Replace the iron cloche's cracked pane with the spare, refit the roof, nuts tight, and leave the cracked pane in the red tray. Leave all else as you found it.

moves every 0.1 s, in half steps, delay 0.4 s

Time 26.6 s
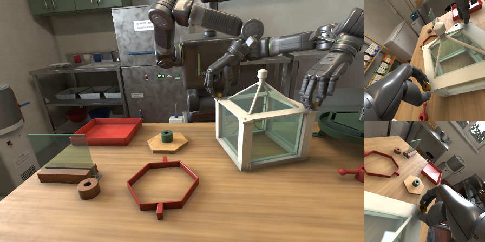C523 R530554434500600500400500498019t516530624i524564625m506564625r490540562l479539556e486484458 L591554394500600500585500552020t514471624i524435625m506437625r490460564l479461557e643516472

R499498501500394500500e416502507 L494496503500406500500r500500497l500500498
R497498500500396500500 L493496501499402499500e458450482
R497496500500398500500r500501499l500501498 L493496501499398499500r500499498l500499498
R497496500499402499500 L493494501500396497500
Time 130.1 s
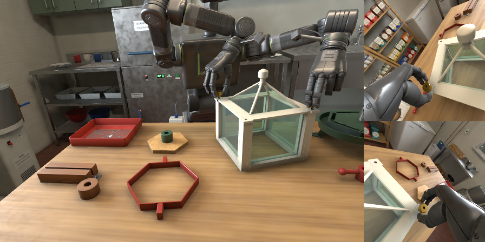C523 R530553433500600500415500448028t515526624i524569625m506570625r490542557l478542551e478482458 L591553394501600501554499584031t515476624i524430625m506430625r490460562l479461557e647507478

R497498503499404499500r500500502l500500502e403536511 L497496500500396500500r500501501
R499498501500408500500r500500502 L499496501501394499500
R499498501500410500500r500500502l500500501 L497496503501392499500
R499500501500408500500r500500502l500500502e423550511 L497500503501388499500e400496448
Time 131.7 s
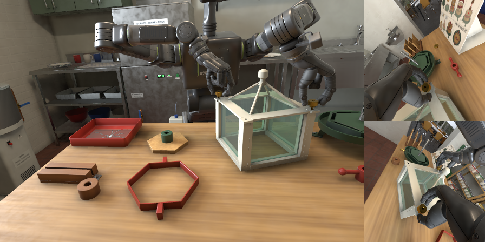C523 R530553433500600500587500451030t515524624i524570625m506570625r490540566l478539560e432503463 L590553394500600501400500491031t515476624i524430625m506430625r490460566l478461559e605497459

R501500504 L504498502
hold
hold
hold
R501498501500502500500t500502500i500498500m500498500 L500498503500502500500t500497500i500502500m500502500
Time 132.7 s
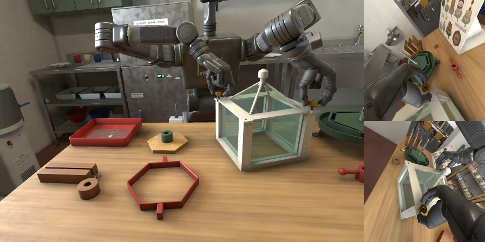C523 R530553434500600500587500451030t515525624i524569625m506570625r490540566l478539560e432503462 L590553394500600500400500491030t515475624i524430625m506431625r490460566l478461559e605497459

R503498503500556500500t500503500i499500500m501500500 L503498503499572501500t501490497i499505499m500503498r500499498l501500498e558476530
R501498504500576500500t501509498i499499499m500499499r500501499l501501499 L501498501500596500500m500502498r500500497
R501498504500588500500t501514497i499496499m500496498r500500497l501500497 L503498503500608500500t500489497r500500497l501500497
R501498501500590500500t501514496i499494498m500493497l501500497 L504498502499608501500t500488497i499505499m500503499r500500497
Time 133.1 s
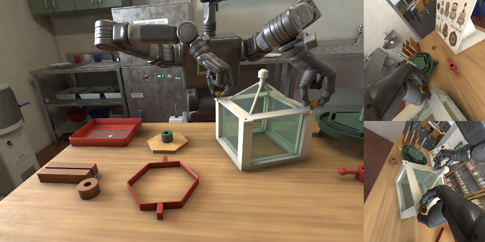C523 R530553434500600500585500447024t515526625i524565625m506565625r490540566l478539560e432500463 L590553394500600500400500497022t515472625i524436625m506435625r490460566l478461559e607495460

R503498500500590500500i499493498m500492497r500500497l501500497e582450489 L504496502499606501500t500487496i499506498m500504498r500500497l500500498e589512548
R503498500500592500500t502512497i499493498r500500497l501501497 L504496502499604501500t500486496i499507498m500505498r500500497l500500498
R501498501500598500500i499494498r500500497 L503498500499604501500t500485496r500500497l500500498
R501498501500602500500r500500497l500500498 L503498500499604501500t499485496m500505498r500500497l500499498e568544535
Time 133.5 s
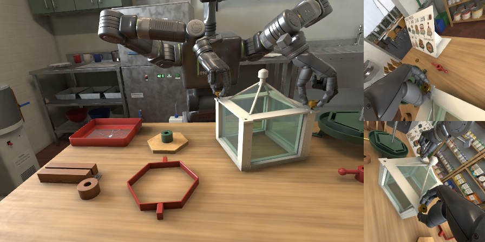C523 R530553434500600500550500413020t515529624i524564625m506565625r490540565l479539559e439493463 L590553394500600501417500556020t516471624i524437625m506436625r490460563l479460557e621491467

R501498501501604501500t503513496r500501497l500500498e604476494 L503496500499600501500l500499498
R500498503501606501500 L503496500499596501500
R501498504500606500500 L503496500499592501500r499499499l500499498
R501498504500606500500r500501498l500501499 L503496500499590501500
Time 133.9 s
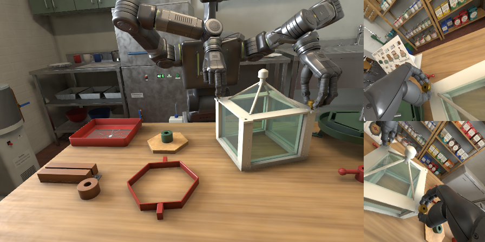C523 R530553434500600500497500400019t514529624i524562625m506564625r490540561l479540555e456484460 L590553394500600501467499594020t516471624i524437625m506436625r490460560l479460555e638496476

R501498504501608499500e567514492 L503496500499590501500e495546480
R503498503501608499500 L501498499499588501500t499486496i499508497r500499499
R503498503501608499500t503511497m499491496r499501499l500501499 L501496499500590500500
R503498503501606499500 L501496499501592501500
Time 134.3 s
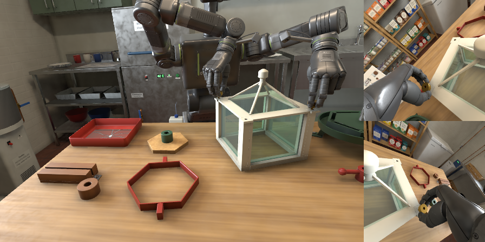C523 R530553433500600500426500433019t514529624i524563625m506564625r490541558l479540553e475481459 L590553394500600501541499591019t516470624i524436626m506436625r490460558l479459552e646505479

R503498503500596497500e517520489 L500498500500586503500t498487496i498509497m500506498r500498499e437520444
R503498503500580497500 L499496501500572503500
R503496503500550497500 L499496501500544500500
L499498501501518501500
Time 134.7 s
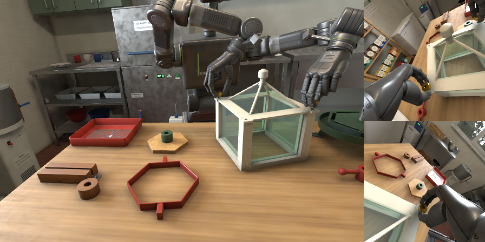C523 R530553433499600499400499491019t515530623i524564625m506565625r490542557l479541552e486484457 L591553394500600500582500558019t516470624i524436625m506436625r490459557l478459551e644513474

L500496503
R503498503t500511497i498491497m500493497r500501500
hold
R499498501500500500500
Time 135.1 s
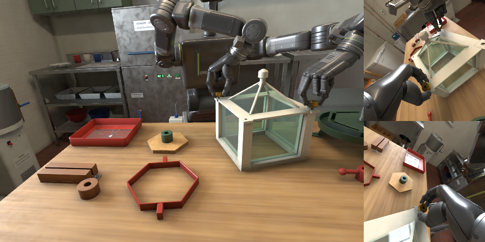C523 R530553433499600499414499552019t516530623i524564625m506564624r490542556l478542551e488487456 L591553394500600500600500505019t516469624i524435625m506436625r490457556l478459551e634516465

hold
hold
hold
R499498501500500500500
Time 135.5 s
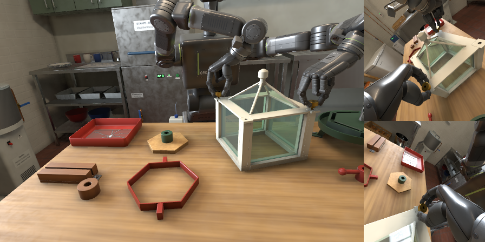C523 R530553433498600499415499553019t516530623i524564625m506564624r490543556l478542551e488487455 L591553394499600500600501504019t515469624i524435625m506436625r490457556l478459551e633516465

hold
hold
hold
R500498503500498497500t500508498i499494498m500495498 L499496501501498499500t499491497i499507498m500505498
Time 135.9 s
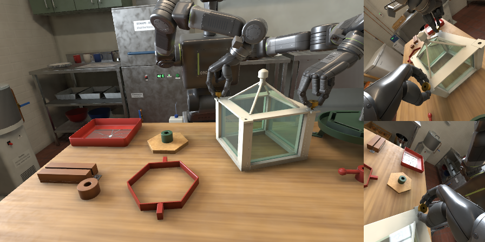C523 R530553433498600499415499553019t516530624i524564625m506564624r490543556l478542551e488487455 L591553394499600500600501504019t515469624i524435625m506435625r490457556l478459551e633516465

R503496503502492496500t500502500i500498500m500499500 L499496501501492499500t500498500i500502500m500501500
R503496503502476496500t500499500i500501500m500501500 L499496501500478500500t500501500i500499500m500499500
R500496503503456497500t500498500i500501500m500501500 L501496501500460500500t500501500i500498500m500498500
R500498503501428499500i499501500m500501500 L501498501500436500500t500501500i500498500m500498500
R499498501500406500500t500497500i500501500m500502500 L500498503501416499500t500502500i500498500m500498500e552478547
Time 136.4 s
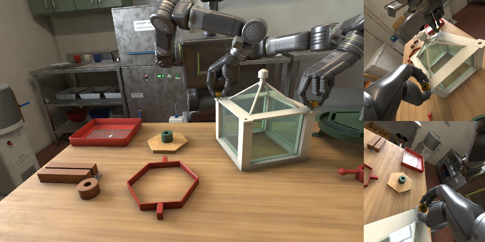C523 R530553433498600499415499552019t516530624i524564625m505564624r490543556l478542551e488487455 L591553394500600500600500504019t515470624i525435625m506435625r490457556l478459551e633516465

R499498501499396499500t500498500e476476512 L497496503500408500500t500503500i499498500m500497500
R497498503499394499500i500500499m500501499 L497496503500408500500m500498500
R497496503500394500500 L497496503499410501500i499498500
R497498503500392500500 L496498501500410500500t500502500i500500499r500501501l500500501
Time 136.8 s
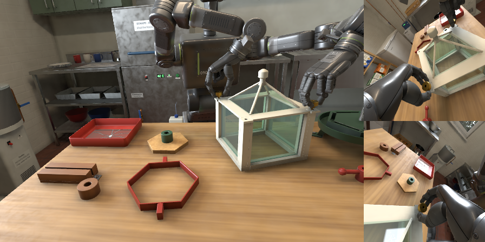C523 R530553434500600501404500527024t516528624i524567625m505566625r490543556l478542551e487486456 L591553394500600500596500529024t515471624i525432626m506433625r490457556l478459551e640516470

R497498500500392500500e428494507 L496498501500410500500r500502504l500500503e487446509
R499498501500392500500 L496496501500406500500r500501503l500501503
R497498503500394500500r500500501l500500501 L497496503500400500500t500501500i500500501r500501506l501502505
R497498503500396500500t499499501i500501501m501501501r500498503 L497496503500396500500r500501505l500501503e442452472
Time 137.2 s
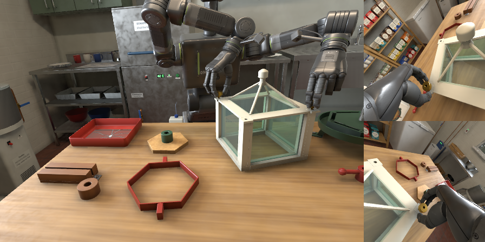C523 R530553434500600500410500456026t516526624i524568625m505568624r490543556l478542551e480482458 L591553394500600500560500580029t515474624i524430626m506431625r490457556l478459551e647508478

R496498501500402500500t499498501i500502501r500497504l501498505e401528511 L497498500500396500500r500500504l500500503
R497498500499406499500m501501501r500500505l500499503 L497496500500396500500r500500502l500500502
R499498501499408499500t500499500r500499504l501497504 L499496501500394500500m500499500r500500502
R497500503500410500500m500501500r500500502l501498503 L497498503501392499500e406492449
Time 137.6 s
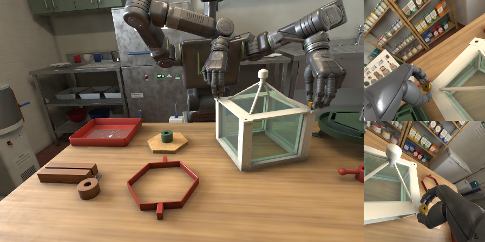C523 R531553434500600500464500407026t516526624i524567624m505568624r490543556l478542551e463482459 L591553394500600501501499600030t515475624i524430625m506431625r490459560l478460555e642498479

R499498501500410500500r500500502l501499503 L497500503501388499500l501500501
R499498501501412499500r500500502 L497500503503388500500r500500501e400516448
R500498500501422499500r500500502 L497500503503400500500
R500498500500434500500r500500502l500500501 L498498504501416501500l500501501
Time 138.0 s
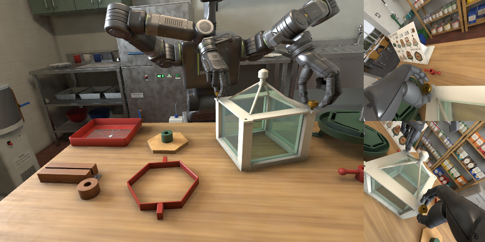C523 R530553434500600500537500407030t515524625i524569625m506569625r490541562l479539556e445489461 L591553394499600500429500570031t515476624i524430626m506430625r490459565l478460558e628491471

R501498501499460499500r500500502 L498500504500450500500
L500498506500480500500
hold
hold
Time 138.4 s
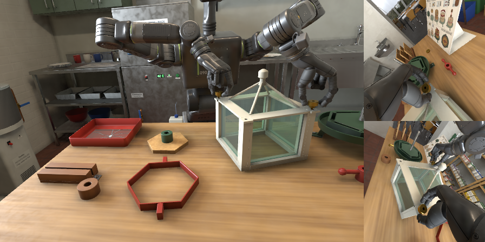C523 R530553434500600500581500441031t515524624i524569625m506570625r490541565l479539559e434499463 L590553394500600500400500506031t515476624i524430626m506430625r490459566l479460559e610493462

R500498503
Rt500505500i500495500m500496500 L500500500500502500500t500496500i500507500m500505500
R499498501500504500500 L500498500500504500500
R500498503499506501500t500505500i500494500m500496500 L501498501500508500500t500496500i499507499m500505500
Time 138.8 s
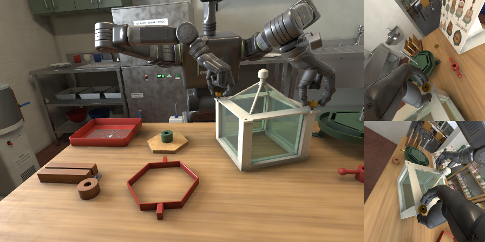C523 R530553434501600500587499452030t515524624i524569625m506570625r490540566l479538559e432503462 L590553394500600500400500490031t515476624i524430626m506430625r490459566l479461560e605496459

R501498501499506501500t500499500i500495500m500495500 L503496503500508500500t500496500i499502499m500505500
R501498501500512500500t500499500e507488502 L503498503500518500500t500499500i499503499m500501500
R501498501500526500500t500503499i500499499m500501500 L501498501500534500500t500494499i499505499m500502499r500500499l500499499e519484512
R501498504500546500500t501511498i499497499m500500499r500500499l500501499 L501498501499558501500t501488496i499508498m500504497r500500497l501500497
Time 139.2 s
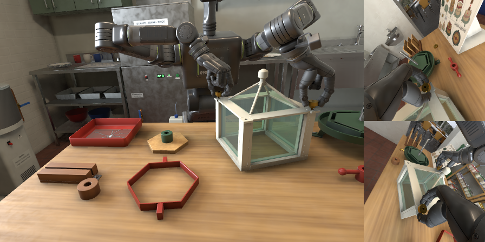C523 R530553434501600500587500450024t515527625i524565626m506567625r490541566l479538559e432503463 L590553394500600500400500492023t515473624i524436626m506434625r490459566l479461560e605496459

R501498504500566500500t501516496i499494498m500496498r500500497l501501498 L500496503499584501500t500489497i500506499m500504498l501500497
R503498503500582500500t502518495i498492498m500494498l501501497 L503498503500602500500t500489497i499507498m500505498r500500497l501499497e583482543
R503498500500590500500t503516496r500500497 L503496503500610500500r500500497l501499497
R503498500500590500500i498491498m499493498r500500497l500500498 L503496503499606501500t500488497i499508498r500500497
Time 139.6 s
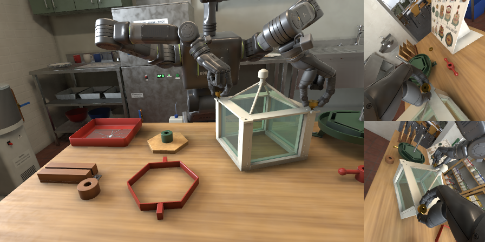C523 R530553433500600500579500439022t515526625i524563625m506564625r490541566l479539559e433500463 L590553394500600500400500510021t515472625i523437625m506436625r490459566l478461559e608494461

R501498501500592500500i499491497r500500497l500500498 L503496503499604501500t500486496m500505498r500500497l500500498e590520547
R501498501500596503500t504516495r500500497l500500498e599454489 L503496503499604501500t500484495i499509497m500506498r500500497l500500498
R501498501500598503500 L501496501500604500500l500500498
R501498501501602501500m500495498r500501497l500501498 L504498502499600501500t500485496r500499498l500499498e561544530
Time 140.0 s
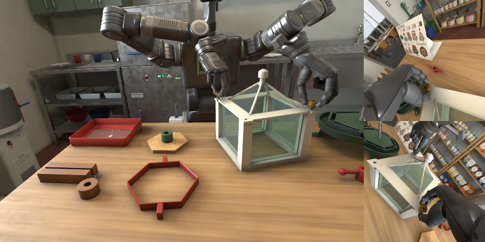C523 R530553434501600500536500407019t514529624i524563626m506564625r490541563l479540556e441491462 L590553394500600501429500571020t515472624i524437626m506437625r490459561l479460555e623490469

R501498501500604500500 L503496500499596501500i498510497r499499498
R501498504500604500500 L503496500499590501500
R501498504500604500500r500501498l500501498e581502493 L503496500501588501500
R501498501500606500500 L503496500501588501500r500499499l500499499
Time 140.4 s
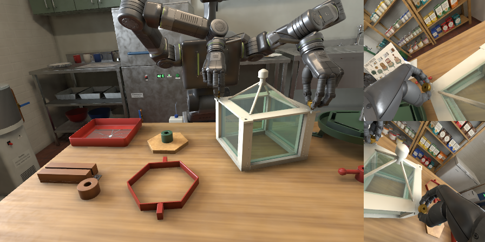C523 R530553433500600500472500404018t514529624i524562625m506563625r490540560l479540554e459483460 L590553394501600501493499600019t515471624i525437626m506436625r491460558l479460552e639496477

R501498501501608499500 L503496500501588501500
R500498503501608499500e551522491 L503498500500590503500e473542462
R501498504501608499500t505515496m500493497r499501499 L501498501500592503500
R503498503501602499500 L501496501499590501500
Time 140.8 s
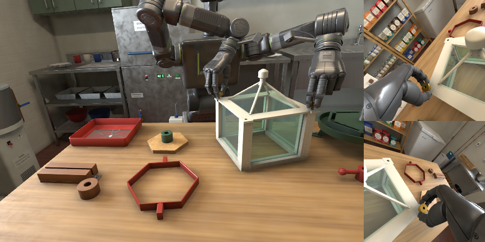C523 R530553434500600499416500446018t514530624i524562625m506564625r490542557l478541552e476481459 L590553394501600500553499585019t516471624i525437626m506436625r490459557l479459551e646505479

R501498501501592499500 L501496501500582500500
R501496501501570499500 L501496501501562501500
R501496501501538499500 L500496503503534500500
hold
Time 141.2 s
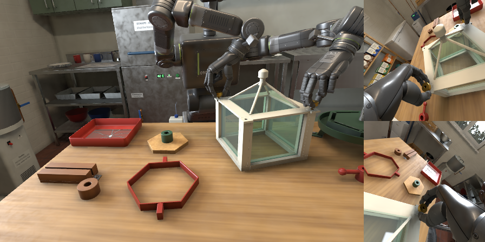C523 R530553434500600499401500516018t515530624i525563625m506564625r490542556l478541551e486485457 L590553394500600500592500539019t516470624i525437626m506436625r490458556l478458551e643513473

hold
Ri497489497
Rt502511497i498491498m500494498 Lt500489497i498509497m500506498r500499500
R500498503500496497500t501504499i499496499m500498499 L501496501500496500500t500496499i499503499m500502499
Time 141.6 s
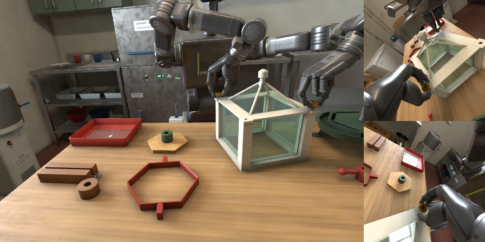C523 R530553433499600500415499553018t516530624i525563626m506564625r490543556l478542551e487488455 L590553394500600499600501504019t516470624i525437626m506436625r490458556l478458551e634517465

R500498503500492497500t500499500i501500500m500501500 L501496501500492500500t500501500i500499500m500499500r500501500
R500498503501476499500t500499500i500501500e504492504 L500496503503478500500t500501500i500499500m500499500r500501500e514492509
R501498501501458499500t500499500i500502500m500502500 L500498503503462500500t500502500i500499500m500499500
R500498503500432500500t500498500i500502500m500502500 L500498503503438500500t500503500i500498500m500498500
